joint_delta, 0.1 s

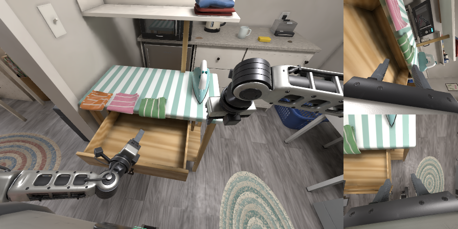R joints 82 37 -86 122 67 -91 73, 407 -102 1018, 30 0 -95, 18 -98 5, 54. L joints 18 56 -82 120 -54 -68 -17, 382 201 879, 96 -5 -29, 21 -58 79, 61. Torso joints 484. Base. Head 9 49. Camera 117 12 1355, 65 10 -75, 15 -99 0

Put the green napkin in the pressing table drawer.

L500483523479502516577500
